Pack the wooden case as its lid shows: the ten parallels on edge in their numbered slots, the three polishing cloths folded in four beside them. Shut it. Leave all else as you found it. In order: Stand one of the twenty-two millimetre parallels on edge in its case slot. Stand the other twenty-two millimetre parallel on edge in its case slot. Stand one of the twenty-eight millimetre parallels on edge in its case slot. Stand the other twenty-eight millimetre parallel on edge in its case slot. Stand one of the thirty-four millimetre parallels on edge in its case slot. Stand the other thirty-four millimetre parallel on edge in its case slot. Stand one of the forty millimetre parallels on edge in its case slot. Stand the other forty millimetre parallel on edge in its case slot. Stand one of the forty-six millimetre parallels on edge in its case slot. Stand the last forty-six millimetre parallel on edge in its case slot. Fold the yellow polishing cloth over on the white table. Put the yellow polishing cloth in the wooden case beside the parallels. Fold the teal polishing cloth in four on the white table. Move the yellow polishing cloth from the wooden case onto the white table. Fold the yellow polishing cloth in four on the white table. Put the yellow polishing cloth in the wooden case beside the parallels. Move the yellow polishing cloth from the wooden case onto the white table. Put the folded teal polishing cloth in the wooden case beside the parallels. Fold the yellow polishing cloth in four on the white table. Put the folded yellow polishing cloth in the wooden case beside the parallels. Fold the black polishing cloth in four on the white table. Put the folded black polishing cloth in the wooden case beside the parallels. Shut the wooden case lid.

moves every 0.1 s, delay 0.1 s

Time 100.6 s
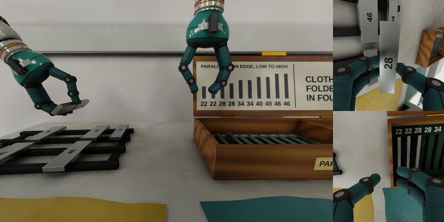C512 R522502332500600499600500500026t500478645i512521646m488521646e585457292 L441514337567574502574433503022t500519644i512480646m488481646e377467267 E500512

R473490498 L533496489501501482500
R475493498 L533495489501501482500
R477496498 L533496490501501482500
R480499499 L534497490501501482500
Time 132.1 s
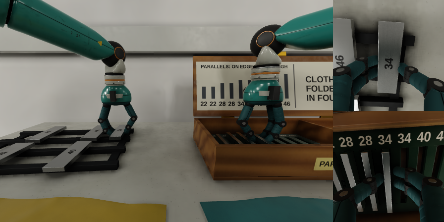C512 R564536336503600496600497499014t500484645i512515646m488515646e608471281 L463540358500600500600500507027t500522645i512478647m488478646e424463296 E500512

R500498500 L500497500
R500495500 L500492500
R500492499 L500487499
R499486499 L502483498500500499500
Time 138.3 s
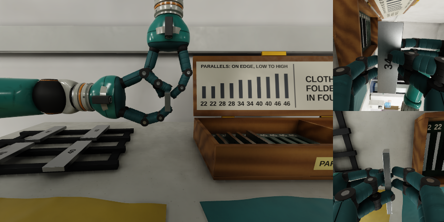C512 R503505331500600500600500500010t500486646i512513647m488512647e568457296 L500508322600502500502400500027t500522645i512478647m488478646e388502271 E500512

Rt500499500i500494500
Rt500507497i500495498m500494498
Rt500520490i500487493m500486493
Rt500531482i500479488m500478488
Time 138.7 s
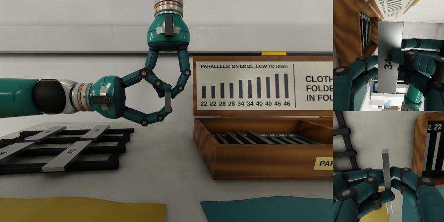C512 R503505331500600500600500499006t500486646i512509647m488510647e568457296 L500508322600502500502400500027t500522645i512478647m488478647e388502271 E500512

Rt500533479i500476486m500476486
Rt500532480
Rm500476487
Rt500531481
hold
L500500500t500476490i500522492m500521492
Lt500492498i500508498m500508498
Lt500501500i500499500m500499500
Lt500502500i500498500m500498500
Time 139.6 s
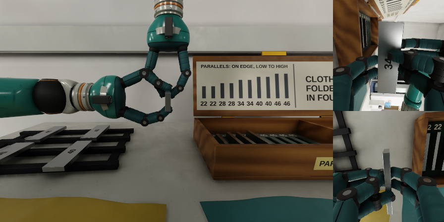C512 R503505331500600500600500500003t500488645i512509646m488509646e568457296 L500508322600502500502400500029t500523645i512477647m488477647e388502271 E500512

Lt500503500i500497500m500497500
Lt500504500i500496500m500497500
Lt500506500i500494500m500495500
Lt500504500i500496499
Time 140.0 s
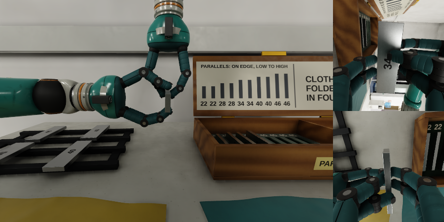C512 R503505331500600500600500500003t500488645i512509646m488509646e568457296 L500508322600502500502400500037t500527645i512473647m488473647e388502271 E500512

Lm500498499
Lt500501500
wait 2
L498501500
R501499500 L496501500i500501500
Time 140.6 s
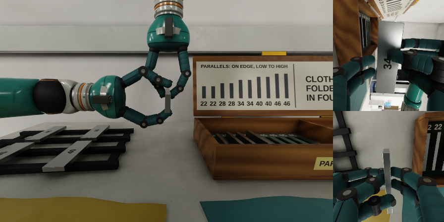C512 R503505331500600500600500500003t500488645i512509646m488509646e568457296 L500508322600502500502400500043t500530645i512470646m488471646e388502271 E500512

R503499500 L490500500
R505499500 L484499499e491494494
R508499499 L479499499
R511499499 L477500499500500502500
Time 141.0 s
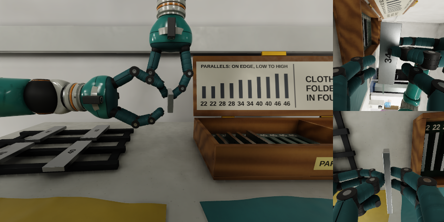C512 R505505331500600500600500500003t500488645i512509646m488509646e569457296 L495508322600502500502400500043t500530645i512471646m488471646e386501270 E500512

R514500501 L478501500500500505500
R516500501 L480500500500500509500t500501500i500499500
R520502502 L484500499500500513500
R523503502 L486501499499500515500m500499500
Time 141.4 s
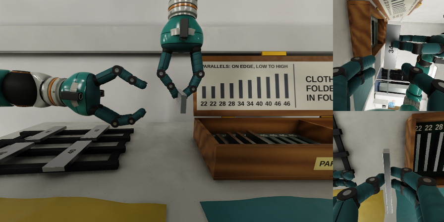C512 R511506331500600500600500500003t500488645i512509646m488509646e574457295 L486509322599512500512401500043t500531645i512471646m488471646e380495266 E500512

R526504502 L488501499499499516500t500501500
R528504503 L488501500499499517500i500499500
R529504503e523499492 L487501500500500517500
R529504503 L487501499499500517500t500501500i500499500m500499500
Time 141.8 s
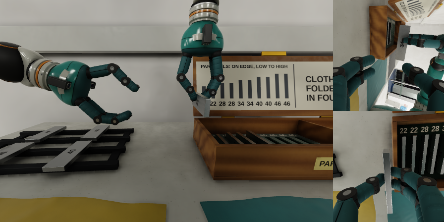C512 R523508332500600500600500500003t500488645i512509646m488509646e584459293 L480510322593536501536407501045t500532645i512470646m488470646e377481266 E500512

R528504503 L488501499499499516500
R527505503 L488502499499499516500t500501500i500499500m500498500
R528504503 L488501499499499517500
R529504503 L488501500500499517500t500501500i500498500
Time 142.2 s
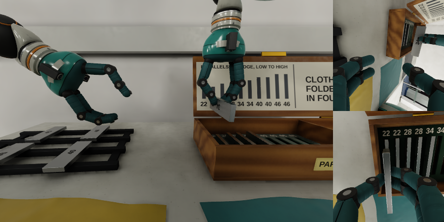C512 R535511333500600500600500500003t500488645i512509646m488509646e593460289 L474512322582558502558418503046t500532645i512469646m488469646e377470266 E500512

R529505503 L488502499500500517500
R527504503 L488502499499500517500t500501500
R527504503 L489501500499499517500t500501500e507480505
R528504503 L489502499499499516500t500501500m500499500
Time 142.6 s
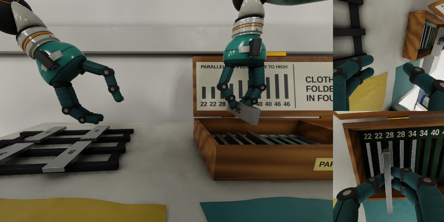C512 R548513334500600500600500500003t500488645i512509646m488509646e601461285 L468513322564577502576436504048t500533645i512468646m488468646e378461268 E500512

R529504503 L489502499499499516500
R528504503 L489502499499499517500t500501500i500499500m500498500
R527504503e514498489 L489502499499500517500
R527506503 L489503499499500517500t500502500i500498500
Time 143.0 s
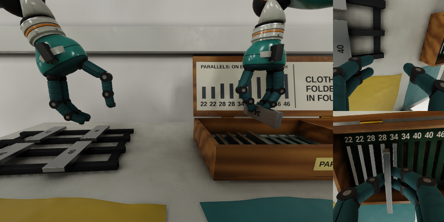C512 R561515336500600500600500500003t500488645i512509646m488509646e608462280 L462514322543590502590457505050t500534645i512467646m488467646e382455270 E500512

R522506502 L488505499499499516500
R517508502 L488506500499499515500
R512511502501500500500 L486511500499500513500
R507513501 L485515499499500512500
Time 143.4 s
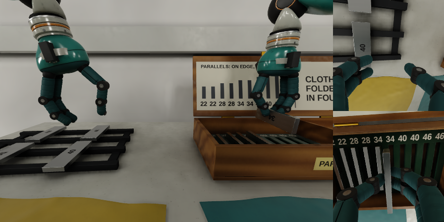C512 R570519337500600500600500500003t500489645i512509646m488509646e613463277 L456517322521598501598479506052t500535645i512466646m488466646e386451274 E500512

R503513499 L484518499500500511500
R501513499 L484519499500500510500
R500511500t500530481m500475486 L486518499499500508500
R500508500 L489515500499500506500
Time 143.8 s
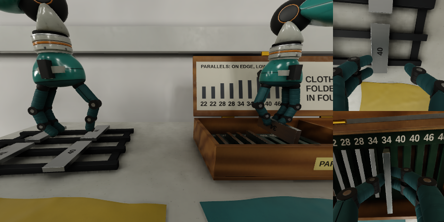C512 R571525336500600500600500500003t500488645i512509646m488509646e614465276 L449525321505600501600495506052t500535645i512466646m488466646e388452276 E500512

R500504500 L493510500500500504500
R500501500 L496504500500500502500
L499501499500500501500
hold
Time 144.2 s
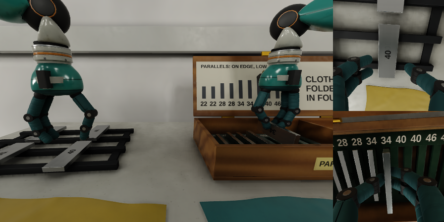C512 R571527337500600500600500500003t500489645i512509646m488509646e614466276 L446528321500600500600500506052t500535645i512466646m488466646e389453277 E500512

L500500500
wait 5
R499498500
hold
hold
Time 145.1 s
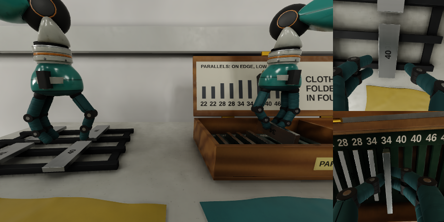C512 R571527337500600500600500500003t500489645i512509646m488509646e614466276 L446528321500600500600500506052t500535645i512466646m488466646e389453277 E500512

hold
R500500499499500500500 L500501500
R500501499 L500502500
R500504500498500500500 L500505499
R500506500498500499500 L499508499
R500508500498500499500 L499511499e501501501
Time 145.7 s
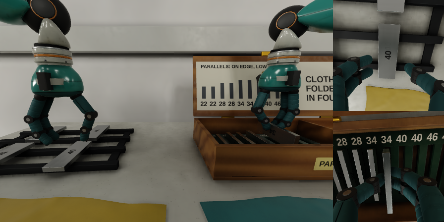C512 R571528336500600499600500500003t500489645i512509646m488509646e614467276 L446530321500600500600500507052t500535645i512466646m488466646e389454277 E500512

R500508500498500499500 L499512499
R500507500 L500511500
R500506500499500500500 L500512499
R500505500 L500511500
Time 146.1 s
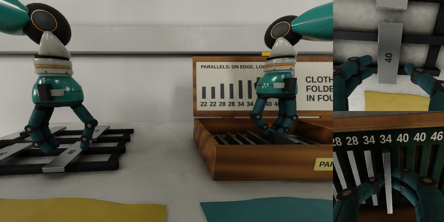C512 R571532336502600496600498500003t500489645i512509646m488509646e612469277 L446535321500600500600500506052t500535645i512466646m488466646e389455278 E500512

R500505500 L500509500
R500504500 L500507500
R500503500 L499506500
R500502500 L499504500
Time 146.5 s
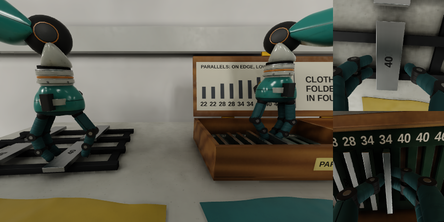C512 R571534336501600496600499500003t500489645i512509646m488509646e612470277 L446539321500600500600500506052t500535645i512466646m488466646e389457278 E500512

hold
Lm500499501
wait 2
Rt500516493i500487495m500486494 Lt500492500i500508500m500508500
Rt500499500i500499500m500499500 Lt500488500i500512500m500512500
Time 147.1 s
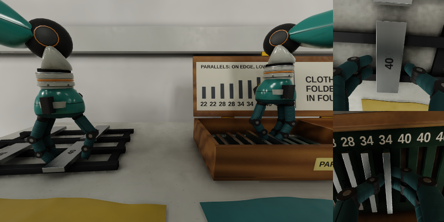C512 R571535336502600496600498500003t500488645i512509646m488509646e612471278 L446540321500600500600500506053t500535645i512466646m488466647e389458279 E500512

Rt500499500i500501500m500501500 Lm500512500
Rt500498500i500503500m500503500 Lt500488500i500511500m500512500
Rt500498499i500504499m500504499 Lt500495499i500504499m500504499
Rt500498499 Lt500482493i500513496m500514495
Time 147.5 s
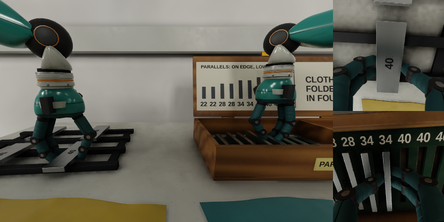C512 R571535336501600496600499500009t500486645i512512647m488512647e612470278 L446540321500600500600500506036t500527646i512474647m488474648e389458279 E500512

Rt500498500 Lt500470486i500522491m500523491
Rt500498500i500501500 Lt500467484i500525490m500526490
Rt500498500 Lt500466484i500527490m500527490
Rt500498500 Lt500467484
